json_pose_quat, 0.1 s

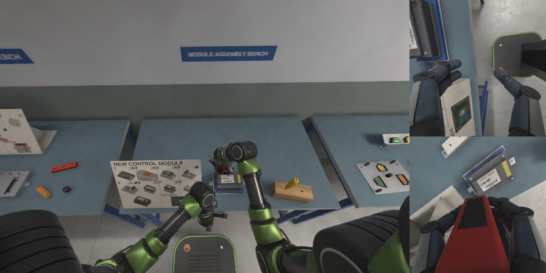R 446 -89 214, 1 0 -100, -47 -88 0, 35, tips 0 -28 144, 12 24 146, -12 25 146. L 263 -43 107, 18 -26 -95, -96 17 -23, 58, tips 0 38 145, 12 -37 147, -12 -37 146. Base. Camera 107 -2 968, 58 -1 -82, -2 -100 0
{"right": {"position": [0.446, -0.089, 0.214], "rotation": [0.000, 0.970, -0.243, 0.005], "gripper": 0.035, "thumb": [0.000, -0.028, 0.144], "index": [0.012, 0.024, 0.146], "middle": [-0.012, 0.025, 0.146]}, "left": {"position": [0.263, -0.043, 0.107], "rotation": [0.012, 0.625, -0.764, 0.160], "gripper": 0.058, "thumb": [0.000, 0.038, 0.145], "index": [0.012, -0.037, 0.147], "middle": [-0.012, -0.037, 0.146]}, "base": [0.000, 0.000, 0.000]}

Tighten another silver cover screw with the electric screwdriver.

{"right": {"position": [0.411, -0.090, 0.206], "rotation": [0.000, 0.967, -0.256, 0.004], "gripper": 0.020, "thumb": [0.000, 0.009, 0.128], "index": [0.012, -0.009, 0.130], "middle": [-0.012, -0.008, 0.130]}, "left": {"position": [0.261, -0.043, 0.108], "rotation": [0.011, 0.625, -0.764, 0.160], "index": [0.012, -0.038, 0.147], "middle": [-0.012, -0.038, 0.146]}}
